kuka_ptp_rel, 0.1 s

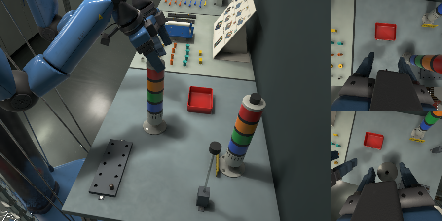R joints -41 12 118 -10 -102 17, 468 68 1107, 45 17 -88, 34 -94 0, 68. L joints 6 -4 128 8 -96 -13, 478 229 1063, 47 -8 -88, -17 -98 0, 68. Torso joints 815. Base. Camera 544 -560 1503, -5 72 -69, 100 9 2

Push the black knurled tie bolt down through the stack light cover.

R: PTP_REL {A1 0.53, A2 0.38, A3 0.84, A4 0.19, A5 -0.79, A6 -0.59}
